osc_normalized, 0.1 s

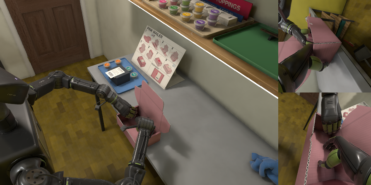R 549 -19 818, 4 1 -100, 36 93 3, 54, tips 15 12 124, 21 81 125, 4 81 125, -12 81 121, -27 83 109. L 569 107 826, 67 -1 -74, 1 100 0, 4, tips 15 -36 124, 21 -55 125, 5 -55 126, -13 -54 122, -27 -54 110. Base. Camera 188 -631 1775, 37 63 -68, 87 -50 0

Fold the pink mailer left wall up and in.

[-0.004, -0.008, 0.002, 0.003, -0.002, 0.000, -0.14, 0.000, 0.000, 0.000, 0.000, 0.000, 0.000, 0.000, 0.000, 0.000, 0.000, 0.000, 0.000, 0.000, 0.000, 0.000, -0.003, -0.010, 0.003, 0.006, 0.001, -0.002, 1.00, 0.000, 0.000, 0.000, 0.000, 0.000, 0.000, 0.000, 0.000, 0.000, 0.000, 0.000, 0.000, 0.000, 0.000, 0.000, 0.015, 0.023, 0.003]
